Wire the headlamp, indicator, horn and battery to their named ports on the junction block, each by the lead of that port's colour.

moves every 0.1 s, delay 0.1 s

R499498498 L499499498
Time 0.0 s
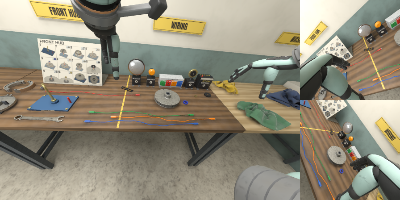C541 R585541320500600500458500591081t513490603i518589604m503590605e629546257 L479531314500600500542500409081t513510603i518411604m503410605e429492247 E475529

Rm500499500
Ri498500500m500484499
Ri496500500m500463488
Ri496500500m501452468 L500498499
Ri497500500m502463463
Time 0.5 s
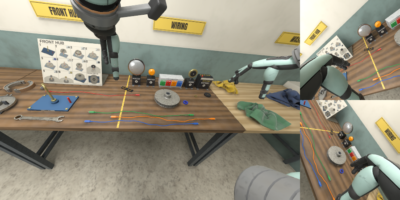C541 R585541320500600500458500591069t513490603i515589604m504554594e629546257 L479531314500600500542500409081t513510603i518411604m503410605e429493247 E475529

Rm502483472
hold
Rm500498494
Rm500499495
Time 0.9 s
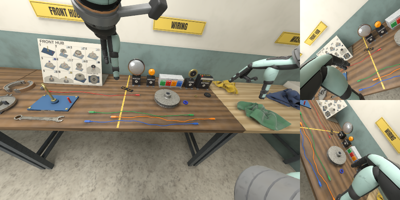C541 R585541320500600500458500591061t513489603i513589604m505537566e629546257 L479531314500600500542500409081t513510603i518411604m503410605e429492247 E475529

R494499503t500506501i499495501
R485500510501501498500t500509500i499490498
R474501518501503497500t500512495i500488494
R465502525501504497500t500513488i500487487
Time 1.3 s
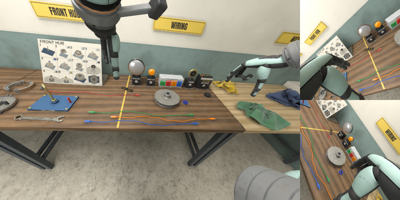C541 R579541325502600500460501592046t513498603i513578603m505536562e628542262 L479531314500600500542500409081t513510603i518411604m503410605e429493247 E475529

R460503528502504496500t500512487i501489488
R458504530502505496500t500511491i500490493
R457505530502505496500t501511496i501490498
R457506530502504496500t501510498i500495499
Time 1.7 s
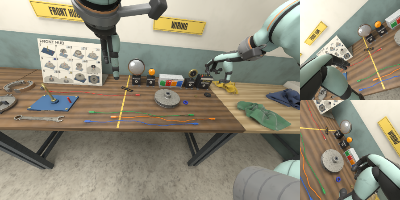C541 R561544339509600501467502594025t513513591i513565592m505536562e621529278 L479531314500600500542500409081t513510603i518411604m503410605e429492247 E475529

R457507530502504496500t501505499i501495500
R458509531502505496500i501495500
R458511530502505496500e463481536
R458512530503504496500
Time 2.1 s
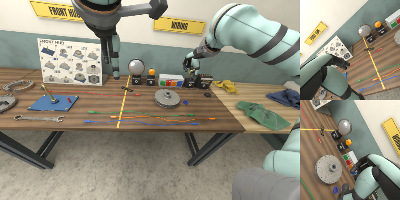C541 R543549353516599501473503596017t514518590i514558592m505536562e606520295 L479531314500600500542500409081t513510603i518411604m503410605e429492247 E475529

R458512529503504496500t500503500
R459515529502504496500t500501500i500497499
R460518529502504496500t500508498i501492497m500500498
R461521528502504496500t500501500i500499500m500501500
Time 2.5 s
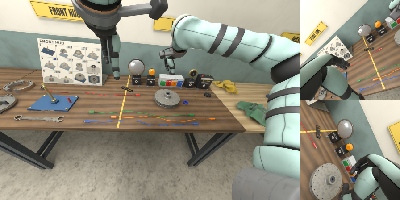C541 R523558368524597502480503598010t514522590i515553590m505536561e587517308 L479531314500600500542500409081t513510603i518411604m503410605e429492247 E475529

R462524527503504497500i499503501
R463527526503504497500t500498501
R466530525502504496500m500500501
R468533523502504497500i500501500
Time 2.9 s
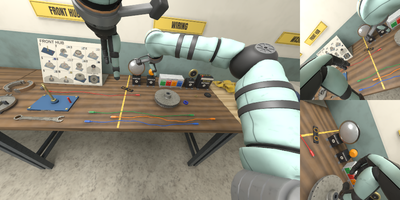C541 R510569379529596502486503599013t514521591i514557592m505537562e566522318 L479531314500600500542500409081t513510603i518411604m503410605e430492246 E475529

R470536521502503497500e453523512
R473539520502503497500e454525508
R475541518502503497500
R478543515502503497500
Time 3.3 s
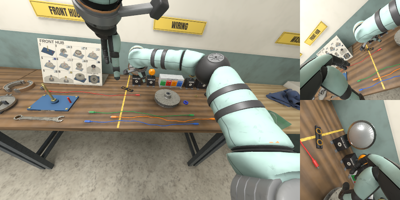C541 R496589389535594501492502600014t514521591i514558592m505537562e546532322 L479531314500600500542500409081t513510603i518411604m503410605e430492246 E475529

R482544512502502498500
R485542510502502499500
R489535508502502499500
R493525504
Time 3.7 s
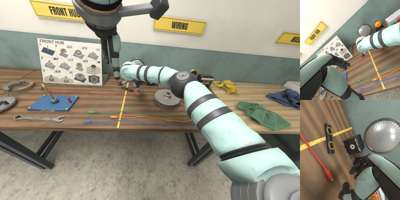C541 R491605393537593501495501600014t514521591i514558592m505537562e531548320 L479531314500600500542500409081t513510603i518411604m503410605e430492246 E475529

R497514501
R500505499501500500500
hold
hold
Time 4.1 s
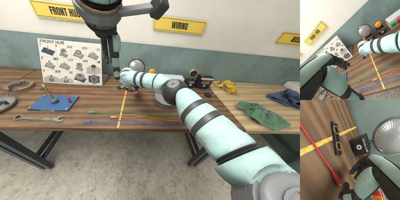C541 R490610394537593502495500600014t514521591i514558592m505537562e528551320 L479531314500600500542500409081t513510603i518411604m503410605e430492246 E475529

hold
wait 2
R501496497
hold
R501497497
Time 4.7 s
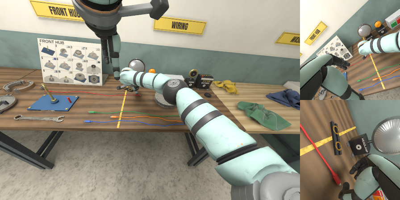C541 R490609394537593502495500600014t514521591i514558592m505537562e529551320 L479531314500600500542500409081t513510603i518411604m503410605e430492246 E475529

hold
hold
R501505498
R501512499500499499500
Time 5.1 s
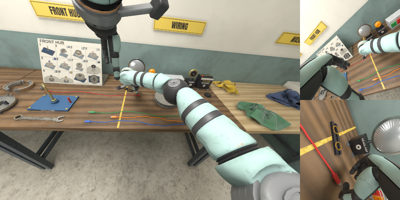C541 R490611394537593502495500600014t514521591i514558592m505537562e529552320 L479531314500600500542500409081t513510603i518411604m503410605e430492246 E475529

R500516499
R501516499500499500500
R501512498
R501508498
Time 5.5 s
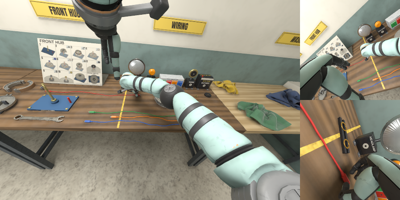C541 R490618394538593502493500600014t514521591i514558592m505537562e527557319 L479531314500600500542500409081t513510603i518411604m503410605e430492246 E475529

R501503498
hold
hold
Rt500503500i500497500
Rt500505500i500495500
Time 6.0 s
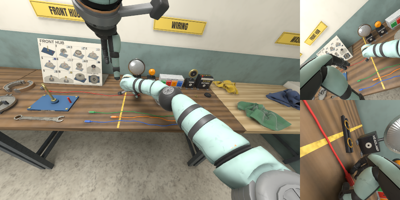C541 R490619395538593502493500600013t514521591i514557592m505537562e526558318 L479531314500600500542500409081t513510603i518411604m503410605e430492246 E475529

hold
Ri501495500
Ri501495500
Rt501501500i501495500
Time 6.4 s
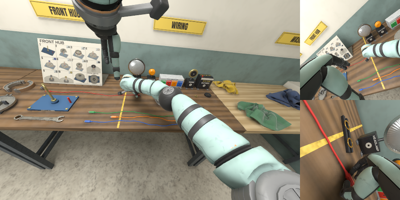C541 R490619395538593502493500600005t514526591i515551592m505537562e526558318 L479531314500600500542500409081t513510603i518411604m503410605e430492246 E475529

Rt500502500i500495500
Rt500503500i500495500
Rt500499499i500499499
Rt501501498i501498498m500500499
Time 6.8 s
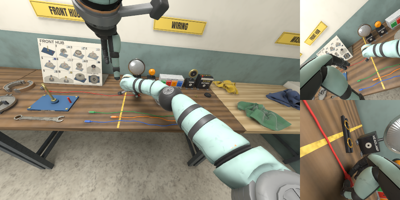C541 R490619395538593502493500600004t514526591i515548592m505537562e526558318 L479531314500600500542500409081t513510603i518411604m503410605e430492246 E475529

Rt501504497i501496496m500500497
Rt501506497i501495497
Rt500506498i500495498m500500497
Ri501495498m500500497
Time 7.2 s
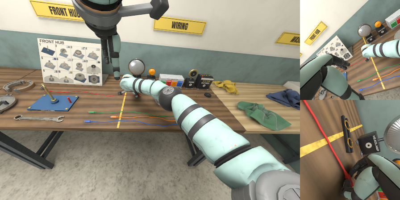C541 R490619395538593502493500600003t515527590i516547591m505537560e526558318 L479531314500600500542500409081t513510603i518411604m503410605e430492246 E475529

Ri501494498
Rm500500497
Rt501506498
hold
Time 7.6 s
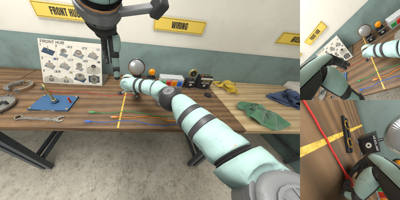C541 R490619395538593502493500600002t515527590i515547592m506537556e526558318 L479531314500600500542500409081t513510603i518411604m503410605e430492246 E475529

Rm500500498
hold
R501498497
Rm500501498
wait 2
